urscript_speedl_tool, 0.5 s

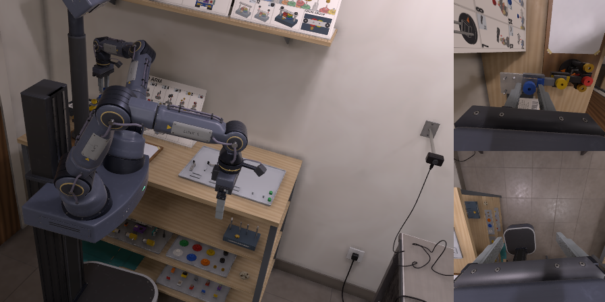R 91 776 976, 0 100 0, -23 0 -97, 110. L -504 923 1977, 0 100 0, -38 0 -92, 33. Base. Camera 1136, 7 52 85, 99 -13 0

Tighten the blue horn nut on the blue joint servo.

speedl(in_tool([0.000, 0.000, 0.000, 0.00, 0.00, 0.00]), a=5) # right
rq_move(0) # right
speedl(in_tool([0.000, 0.001, -0.003, 0.00, 0.00, -1.71]), a=5) # left
rq_move(178) # left
set_base([0.000, 0.000, 0.000])
